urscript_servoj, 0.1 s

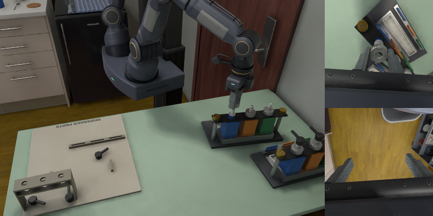R joints 20 -22 18 115 -13 85 -2, 250 -279 305, 0 0 -100, 0 100 0, 110. L joints 93 11 -23 86 14 66 -3, -83 627 185, -1 1 -100, -90 -44 0, 35. Torso joints 533. Base. Camera 510 1196 775, -37 -69 -62, -88 47 1
servoj([0.3538, -0.3889, 0.3167, 2.0028, -0.2311, 1.4918, -0.0419]) # right
rq_move(0) # right
servoj([1.6218, 0.1879, -0.4091, 1.5002, 0.2388, 1.1494, -0.0501]) # left
rq_move(174) # left
set_torso([0.533])
set_base([0.000, 0.000, 0.0000])

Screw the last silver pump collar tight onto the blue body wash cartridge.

servoj([1.6272, 0.1931, -0.4090, 1.5029, 0.2482, 1.1511, -0.0597]) # left
rq_move(185) # left
set_base([0.000, 0.000, -0.0002])
